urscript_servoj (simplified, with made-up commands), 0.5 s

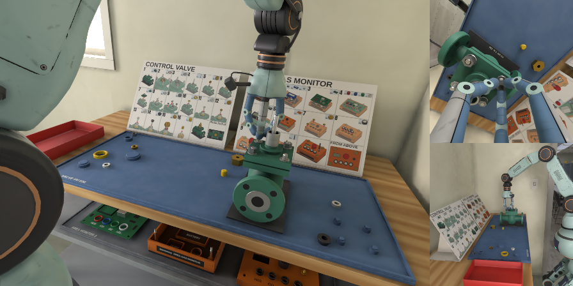R joints 20 17 99 4 57 -30, 445 -163 1032, 0 0 -100, 99 13 0, 12, tips 0 -14 146, 11 6 146, -12 7 146. Torso joints 270. Base. Camera -106 -242 1238, 86 30 -41, 36 -93 6
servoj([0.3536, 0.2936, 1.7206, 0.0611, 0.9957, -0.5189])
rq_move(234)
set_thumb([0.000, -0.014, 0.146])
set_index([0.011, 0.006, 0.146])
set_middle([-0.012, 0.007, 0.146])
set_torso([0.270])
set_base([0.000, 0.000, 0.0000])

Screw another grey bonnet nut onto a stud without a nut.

servoj([0.3548, 0.2799, 1.7083, 0.0605, 1.0228, -0.5182])
rq_move(255)
set_thumb([0.000, -0.002, 0.140])
set_index([-0.003, -0.002, 0.137])
set_middle([0.003, 0.000, 0.137])
